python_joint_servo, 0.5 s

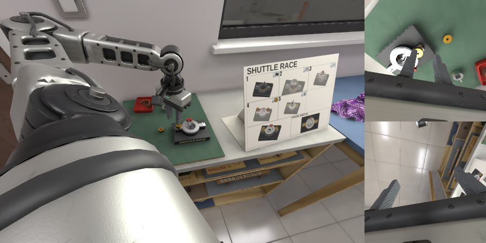R joints 143 37 -101 106 -44 99 -111, 318 -125 372, 0 0 -100, 0 100 0, 110. L joints 50 102 -58 132 -89 80 -133, 274 385 100, 0 1 -100, -26 97 1, 33. Torso joints 350. Base. Head 55 45. Camera 87 67 446, 41 58 -70, 82 -57 0
right.servo_j([2.495, 0.640, -1.766, 1.854, -0.764, 1.727, -1.935])
right.gripper.move(0.110)
left.servo_j([0.879, 1.772, -1.013, 2.297, -1.561, 1.399, -2.317])
left.gripper.move(0.033)
torso.move(0.350)
base.move(0.000, 0.000, 0.000)
head.move(0.958, 0.779)

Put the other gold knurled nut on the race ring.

right.servo_j([2.495, 0.640, -1.766, 1.855, -0.765, 1.727, -1.935])
left.servo_j([0.911, 1.874, -1.087, 2.298, -1.534, 1.337, -1.467])
